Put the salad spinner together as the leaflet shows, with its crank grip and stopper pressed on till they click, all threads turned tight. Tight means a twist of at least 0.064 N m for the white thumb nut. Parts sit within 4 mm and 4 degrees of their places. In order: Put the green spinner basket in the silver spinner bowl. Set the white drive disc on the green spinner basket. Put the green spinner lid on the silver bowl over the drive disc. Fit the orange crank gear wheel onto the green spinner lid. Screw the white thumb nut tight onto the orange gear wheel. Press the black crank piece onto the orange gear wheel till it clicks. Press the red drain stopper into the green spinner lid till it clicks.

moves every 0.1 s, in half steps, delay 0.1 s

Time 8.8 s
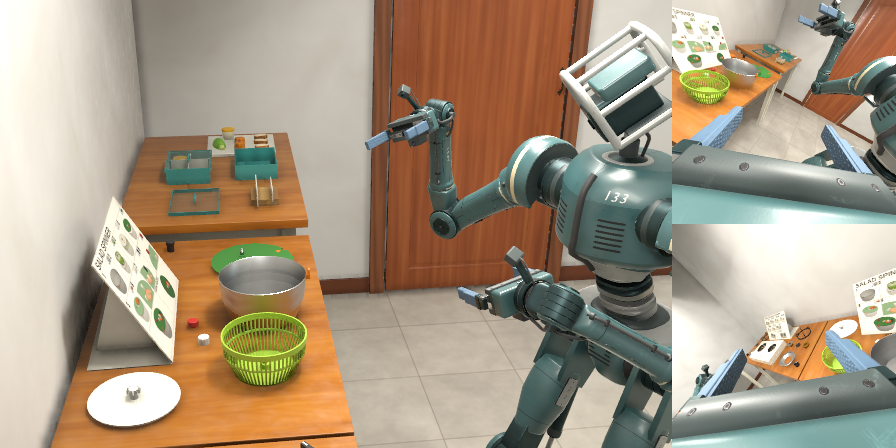C523 R528626682437509423431538561110e574695731 L571663578465525590590484540110e657681521

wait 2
L496502499499498501500
L490502496496496504500
L484504493491492508500
L477506489489488511500
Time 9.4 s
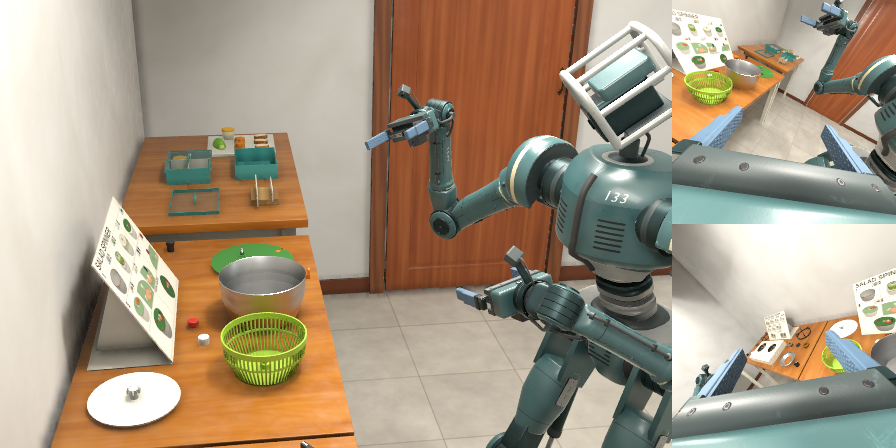C523 R528626682437509423431538561110e574695731 L570663578462526589590487542110e657681521

L472506483486484514500
L466506477483482517500
L462504473480480523500
L458502469477478525500
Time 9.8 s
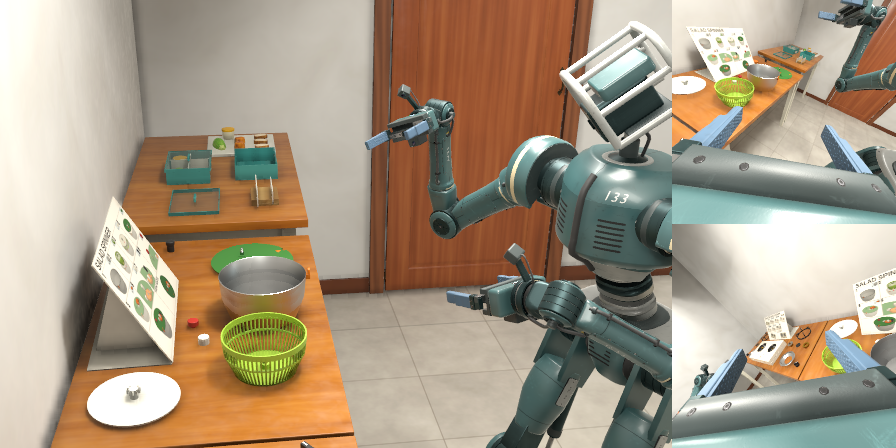C523 R528626682437509423431538561110e574695731 L564665575451530582586500552110e658680520

L455498463473476530500
L452490457469476534500
L453482453465474538500e504486493
L455472449462474541500e506484492
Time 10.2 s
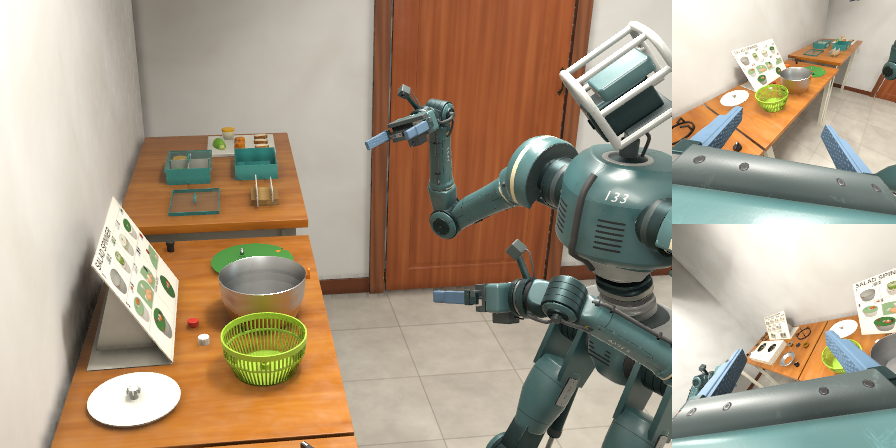C523 R528626682437509423431538561110e574695731 L555664567432532566573528562110e658679520

L459460448459474547500e507486493
L462448448455476551500e507488493
L469438452450476555500e507488493
L479424459446478559500e507488493
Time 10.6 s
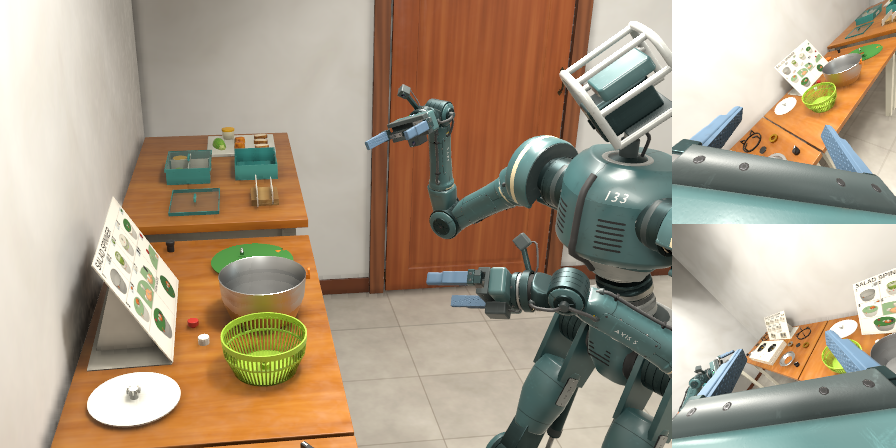C523 R528626682437509423431538561110e574695731 L545654555410519540540572556110e660676518

L492414466442480561500e508488494
L503406480439484564500e508486494
L516402496435486565500e508486494
L528402514433490566500e508488494
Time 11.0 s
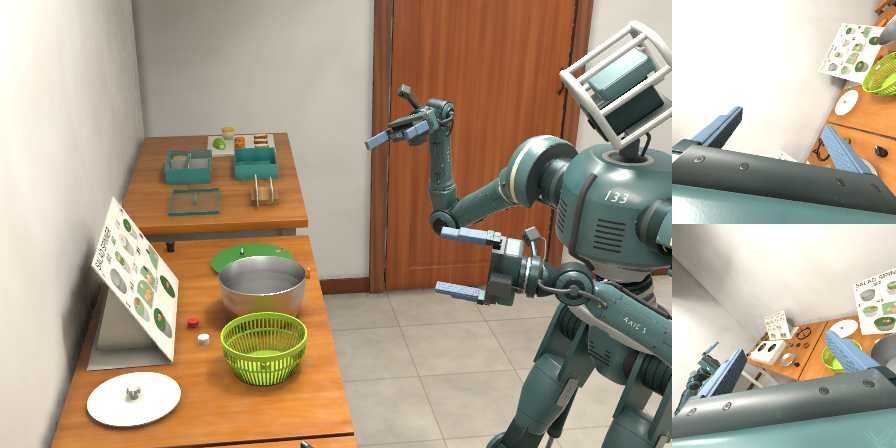C523 R528626682437509423431538561110e574695731 L544635549404489526494598520110e661674517

L541406533429492568500e510488493
L554414551425496569500
L565430571422500569500
L572450584419502566500
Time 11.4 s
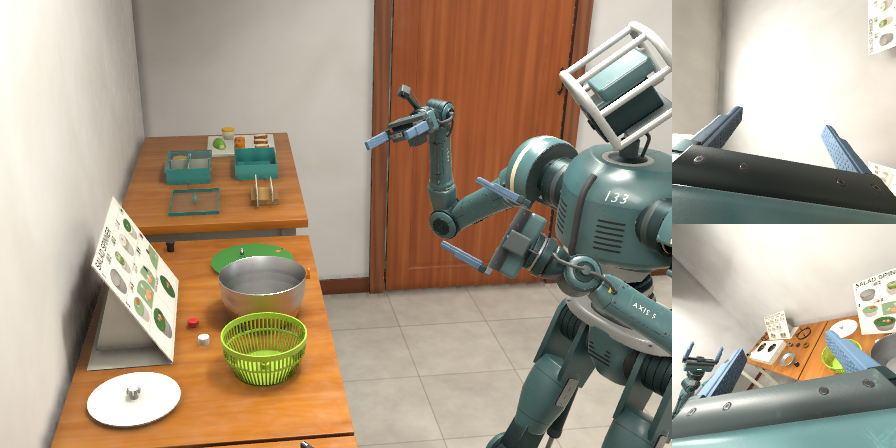C523 R528626682437509423431538561110e574695731 L554616558416458536447579470110e663671515

L576474593419506563500e513484493
L582498599416510563500e510488496
L582528599415514559500e510490496
L579554593412516556500e510486496
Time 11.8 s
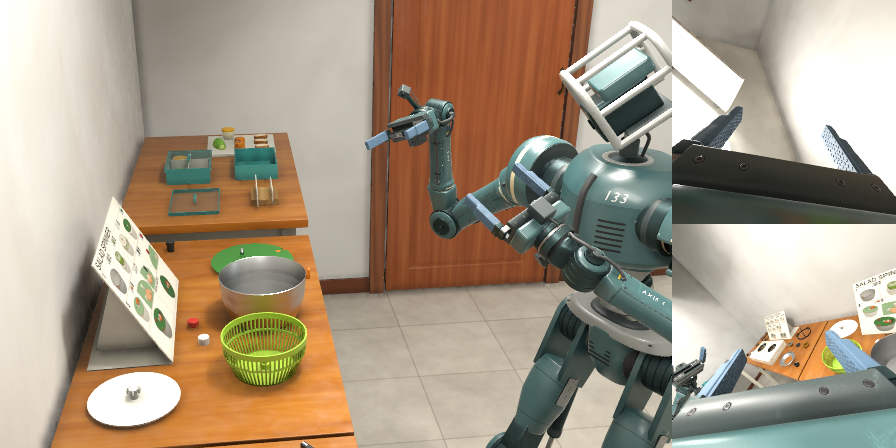C523 R528626682437509423431538561110e574695731 L570613578441455567421518442110e666668514

L573576582414518552500e511484494
L568596568412518548500e510484496
L561612550411520544500e510486496
L552622527414520538500e513486496
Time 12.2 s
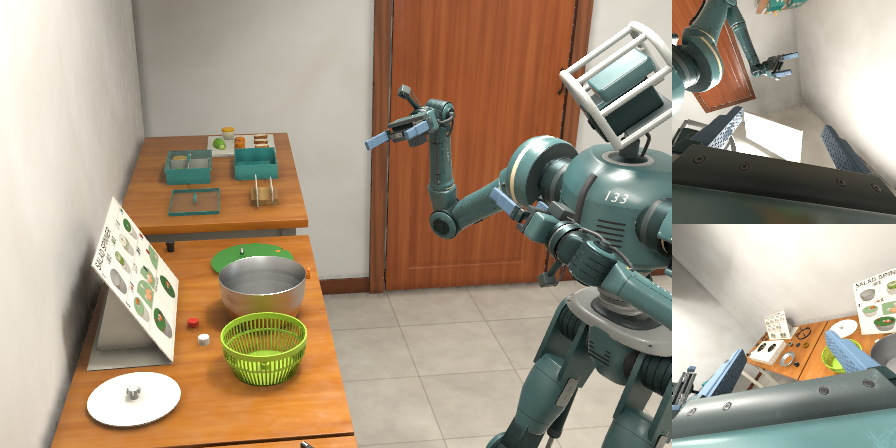C523 R528626682437509423431538561110e574695731 L586630594462489592420454462110e668665513

L542628506415520534500e508486497
L535626485415520528500e510490496
L530622465417518524500e507488499
L523614446421516520500e511486497
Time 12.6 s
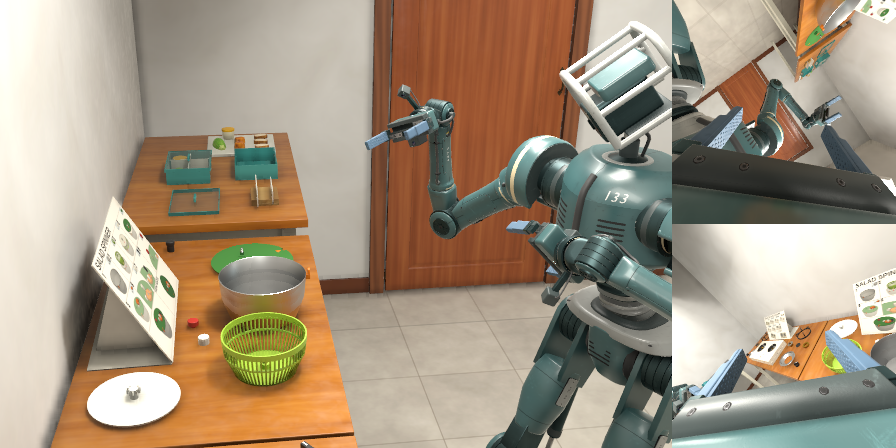C523 R528626682437509423431538561110e574695731 L594657594473539588433427512110e670662512

L519602434424516514500e510484496
L513588422426514511500e506488497
L510570417432510508500e507492499
L510558414435508506500e508492497
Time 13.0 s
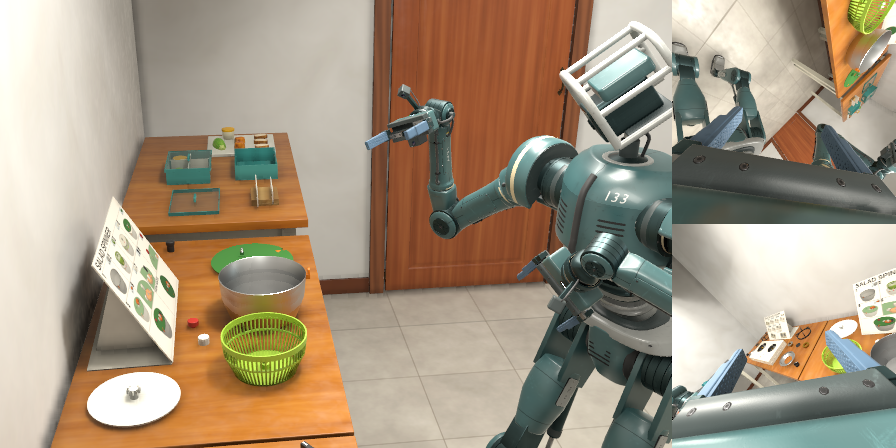C523 R528626682437509423431538561110e574695731 L598677579474577558444439556110e673660512

L510544414439506504500e508492497
L510532417445504501500e508494497
L510522419452502500500e506494500
L509514426456500499500e504494499
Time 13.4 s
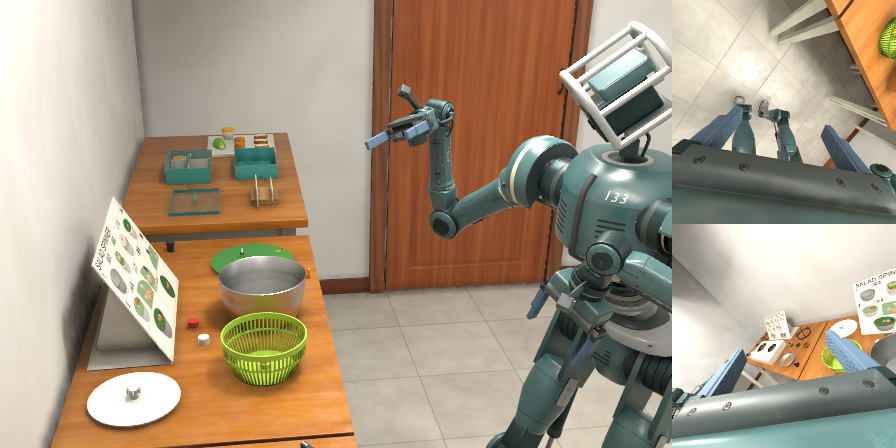C523 R528626682437509423431538561110e574695731 L599685563473593526448463577110e674658511

L510508434460500500500e506496500
L509502443465500499500
L509500452472498497500
L506498460477498497500
